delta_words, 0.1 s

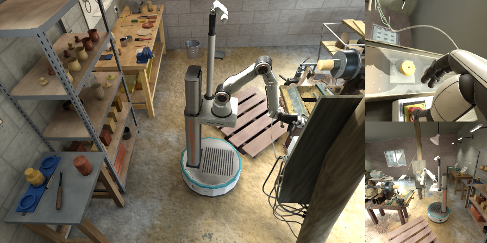R 697 1142 923, -16 2 -99, 82 -55 -15, 66, tips 21 23 177, 34 110 178, 9 110 178, -14 57 94, -30 56 84. Base. Camera 1387, -4 72 69, 100 5 0

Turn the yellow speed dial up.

R right 16 up 1 near 2 tipaway 2 cw 2 tipleft 6 close 1t500500500i500500500m500500500r500500500l501500499 B500500500
